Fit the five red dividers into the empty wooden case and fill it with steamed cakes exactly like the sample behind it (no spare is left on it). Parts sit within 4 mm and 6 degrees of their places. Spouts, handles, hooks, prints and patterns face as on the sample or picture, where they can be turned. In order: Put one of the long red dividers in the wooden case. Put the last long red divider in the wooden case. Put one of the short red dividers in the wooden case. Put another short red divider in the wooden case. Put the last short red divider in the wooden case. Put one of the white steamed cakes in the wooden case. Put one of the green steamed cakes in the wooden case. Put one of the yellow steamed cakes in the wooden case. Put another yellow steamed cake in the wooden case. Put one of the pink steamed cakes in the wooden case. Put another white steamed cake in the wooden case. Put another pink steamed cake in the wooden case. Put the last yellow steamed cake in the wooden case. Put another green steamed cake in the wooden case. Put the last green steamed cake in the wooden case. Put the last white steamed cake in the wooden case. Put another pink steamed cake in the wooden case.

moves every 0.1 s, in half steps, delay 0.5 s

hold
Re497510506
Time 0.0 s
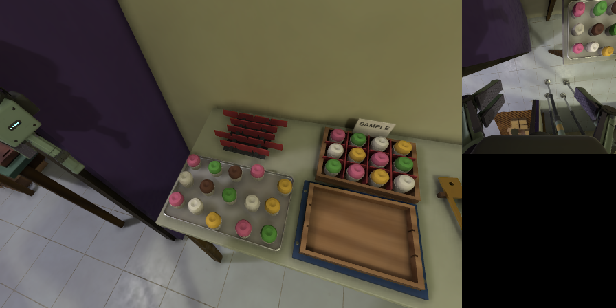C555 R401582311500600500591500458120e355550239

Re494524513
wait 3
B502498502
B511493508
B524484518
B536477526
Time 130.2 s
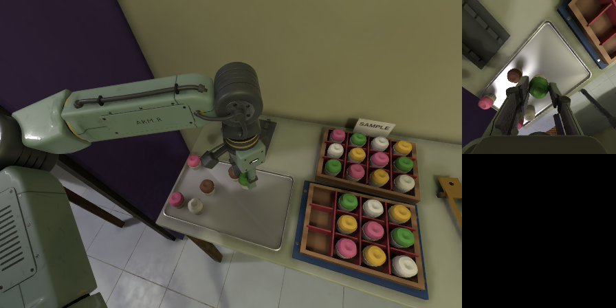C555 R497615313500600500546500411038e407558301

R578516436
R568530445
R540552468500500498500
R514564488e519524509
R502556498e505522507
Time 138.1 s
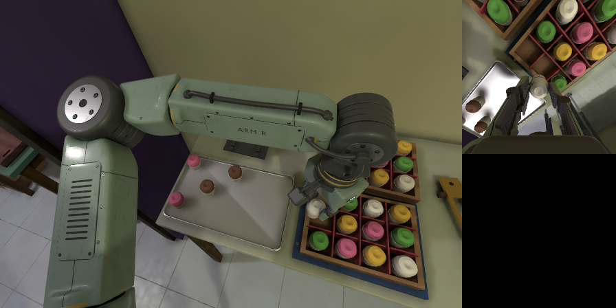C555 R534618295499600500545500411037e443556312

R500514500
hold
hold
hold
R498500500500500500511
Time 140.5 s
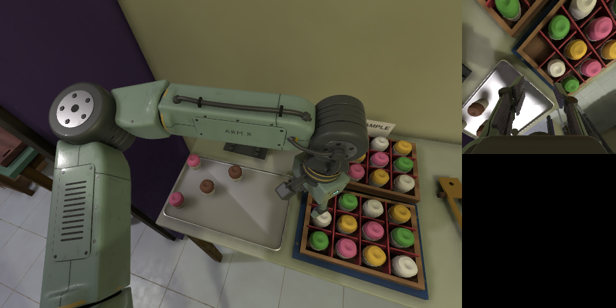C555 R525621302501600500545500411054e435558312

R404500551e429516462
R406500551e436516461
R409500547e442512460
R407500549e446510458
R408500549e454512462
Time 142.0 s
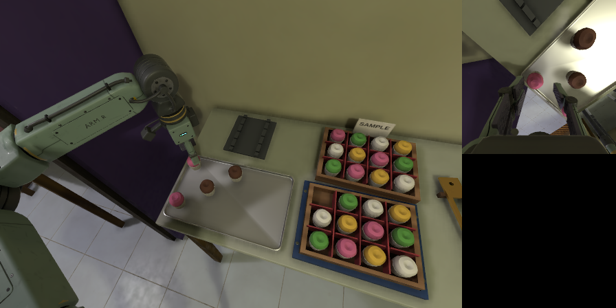C555 R455623340501600500545500411054e383571286

R500532502e498508500
R500540502
R500536502
R502522500
hold
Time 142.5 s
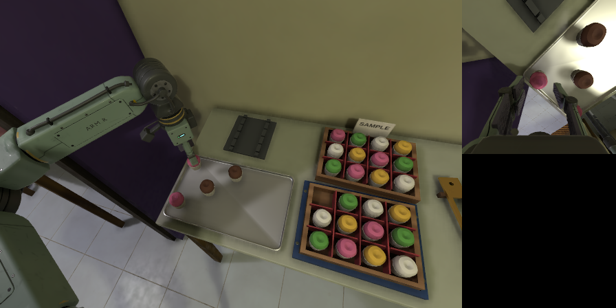C555 R454625341500600500545500411054e382572286

hold
R500498500500500500483
hold
R500500500
hold
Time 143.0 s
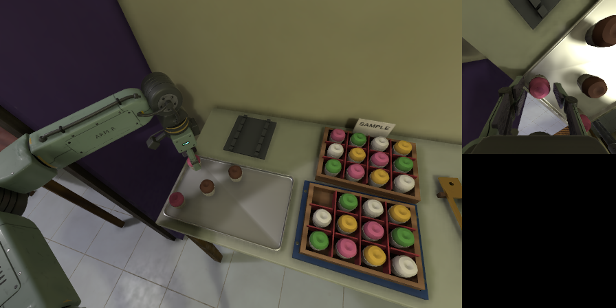C555 R454633342500600500545500411054e382575286

hold
hold
hold
hold
R500486500
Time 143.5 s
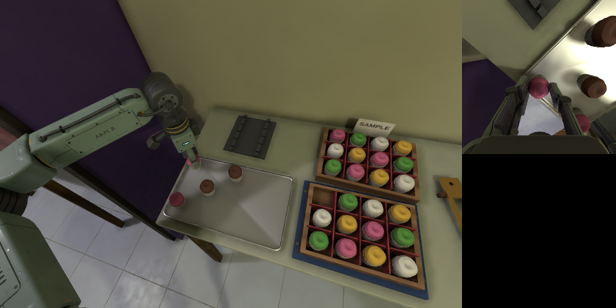C555 R454633342500600500545500411039e382575286

R500468500
R502438498
R513418496e515454505
R545430483e528454517
R582454471e543464534
R601480464e552476543
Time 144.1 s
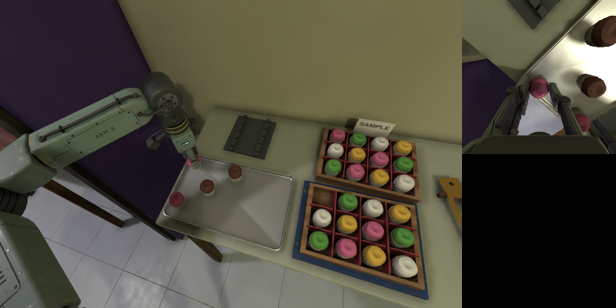C555 R454632342500600500545500411037e382575286

R604494463e557482546
R604498463e563486547
R608500461e571488548
R608502461e574488545
R604500463e576486541
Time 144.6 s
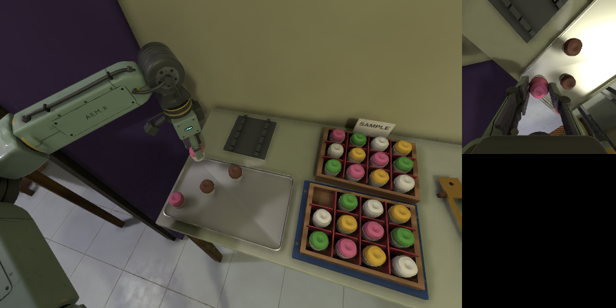C555 R463616338500600500545500411037e388565289

R604500463e581486538
R606500461e589488535
R606500461e592492532
R606500461e597490527
R606502463
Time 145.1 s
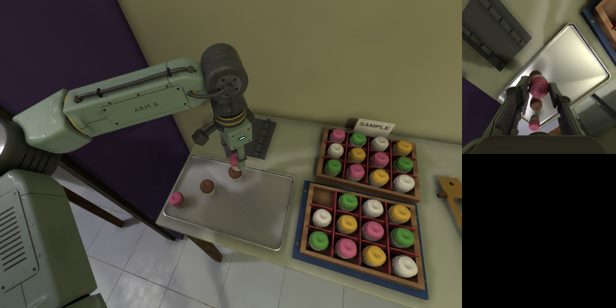C555 R492615327500600500545500411037e405561301

R604504463
R595516465e593504512
R580530471e578508507
R550550482e547522508
R519564493e517530509
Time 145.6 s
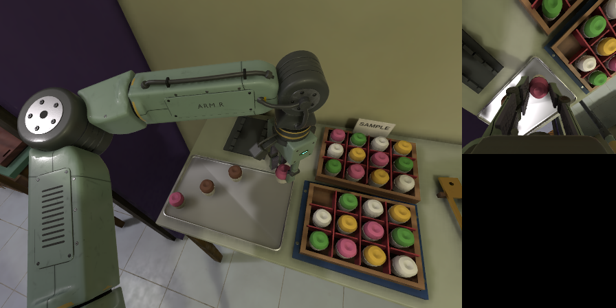C555 R520615317499600500545500411037e430557310

R502560500
R498542502
R498522502
R498512502
hold
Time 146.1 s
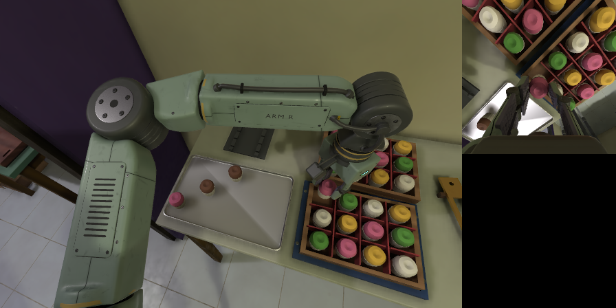C555 R542622308499600500545501411037e452560313

hold
hold
R500500498500500500511
hold
hold
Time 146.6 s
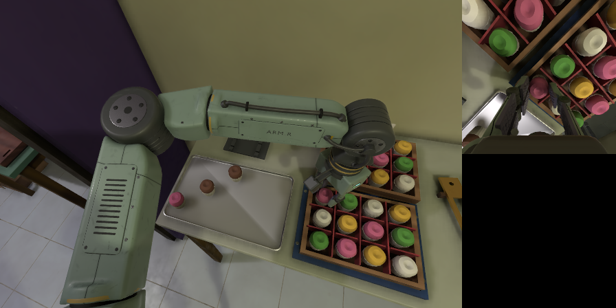C555 R543632308500600500545500411037e452565315

hold
hold
hold
hold
hold
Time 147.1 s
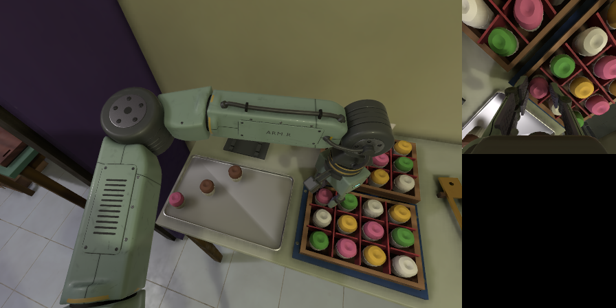C555 R542632308500600500545500411044e452565315

R500488500
R500472500
R500448500e499470492
R498426500
R495408495
R486406487e489454484
R475414478e482464487
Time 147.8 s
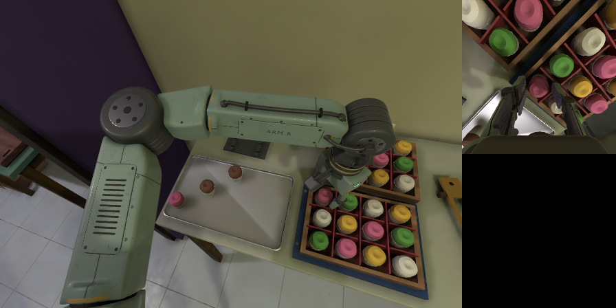C555 R543630308500600500545500411048e452565314

R468430470e478496498
R472452475
R480472485
R489488492
hold
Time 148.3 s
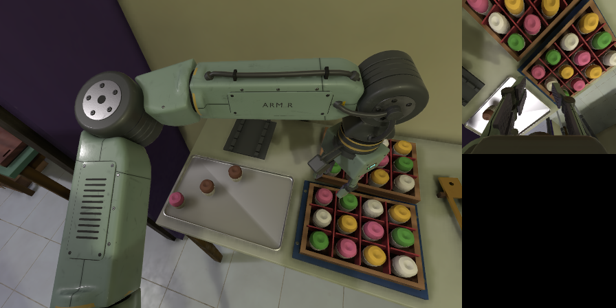C555 R540609306500600500545500411048e451555311

hold
hold
hold
hold
hold
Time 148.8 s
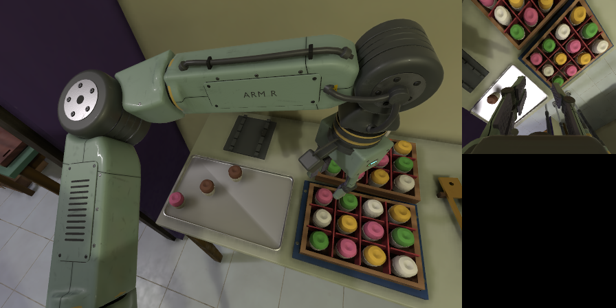C555 R535599301500600500545500411048e446553311

hold
hold
hold
hold
hold
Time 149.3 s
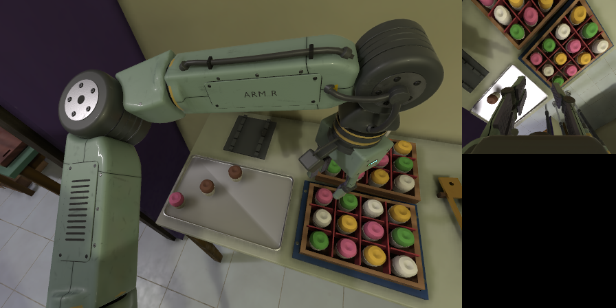C555 R535600302500600500545500411048e446553311

hold
hold
hold
hold
hold
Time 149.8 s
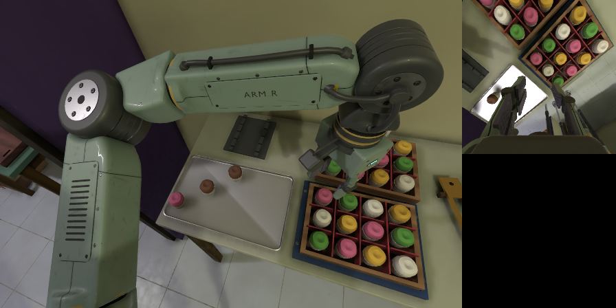C555 R535600302500600500545500411048e446553311

done
